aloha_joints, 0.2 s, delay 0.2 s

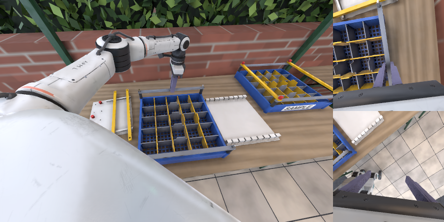R joints 94 77 -65 116 -75 115 47, 352 -369 294, 0 1 -100, -8 -100 -1, 128. L joints 90 26 -100 43 94 -89 -33, 610 307 110, -8 8 -99, 77 64 -1, 15. Torso joints 383. Base. Head 33 50. Camera 137 42 548, 54 35 -77, 54 -84 0
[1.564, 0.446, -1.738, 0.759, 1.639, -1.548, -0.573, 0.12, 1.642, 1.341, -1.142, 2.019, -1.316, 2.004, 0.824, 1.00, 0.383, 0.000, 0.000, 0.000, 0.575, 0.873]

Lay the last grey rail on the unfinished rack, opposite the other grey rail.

[1.545, 0.441, -1.735, 0.748, 1.632, -1.528, -0.576, 0.00, 1.640, 1.341, -1.144, 2.020, -1.319, 2.001, 0.824, 1.00, 0.384, 0.000, 0.000, 0.000, 0.574, 0.872]
